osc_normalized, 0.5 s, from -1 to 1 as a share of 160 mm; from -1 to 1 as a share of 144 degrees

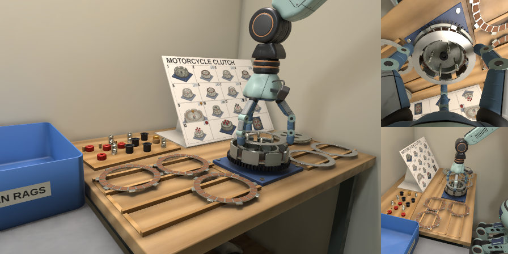R 373 121 84, 0 0 -100, 74 67 0, 123, tips 0 -72 147, 61 34 147, -60 33 147. Base. Camera -110 584 258, 85 -47 -24, -48 -88 4

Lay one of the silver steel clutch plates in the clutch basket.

[0.002, -0.005, -0.052, 0.000, 0.000, 0.000, -0.54, 0.000, -0.031, -0.002, 0.033, 0.020, -0.001, -0.036, 0.019, 0.000, 0.000, 0.000, 0.000]
